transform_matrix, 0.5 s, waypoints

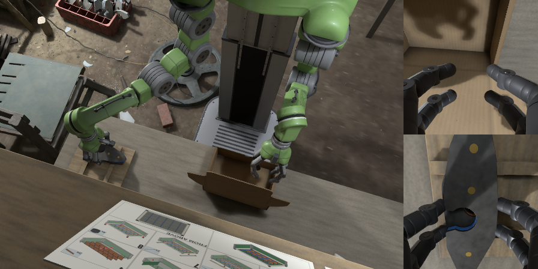R 493 -443 47, 4 1 -100, 100 4 4, 55, tips 18 -34 146, 18 36 146, -18 36 146, -18 -37 147. L 425 164 167, 42 -7 -90, 0 100 -8, 35, tips 18 26 146, 18 -25 146, -18 -25 146, -18 26 147. Base. Camera 834 98 1400, -36 -13 -92, -32 95 -2
right matrix: -0.044 0.998 0.037 0.493 0.999 0.044 0.006 -0.443 0.004 0.038 -0.999 0.047; gripper: 0.055; thumb: 0.018 -0.034 0.146; index: 0.018 0.036 0.146; middle: -0.018 0.036 0.146; ring: -0.018 -0.037 0.147
left matrix: -0.906 0.001 0.423 0.425 -0.034 0.997 -0.073 0.164 -0.421 -0.081 -0.903 0.167; gripper: 0.035; thumb: 0.018 0.026 0.146; index: 0.018 -0.025 0.146; middle: -0.018 -0.025 0.146; ring: -0.018 0.026 0.147
base: 0.000 0.000 0.000

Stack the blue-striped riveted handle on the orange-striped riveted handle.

right matrix: -0.043 0.998 0.038 0.492 0.999 0.043 0.006 -0.441 0.004 0.038 -0.999 0.047; gripper: 0.040; thumb: 0.018 -0.026 0.145; index: 0.018 0.023 0.144; middle: -0.018 0.023 0.144; ring: -0.018 -0.024 0.145
left matrix: -0.907 -0.001 0.420 0.424 -0.035 0.997 -0.074 0.164 -0.419 -0.081 -0.905 0.167; thumb: 0.018 0.025 0.146; middle: -0.018 -0.026 0.147
